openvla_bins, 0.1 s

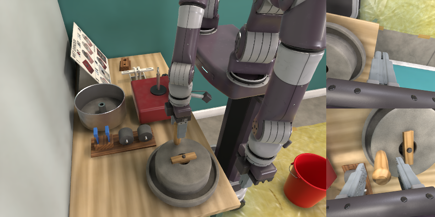R 53 68 799, 0 75 66, 26 63 -73, 60. L 233 208 637, 0 74 67, 26 65 -72, 1. Base. Camera 1499, 0 -75 -66

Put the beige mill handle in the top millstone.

128 115 117 128 128 128 161 128 128 128 128 128 128 16 128 128 128
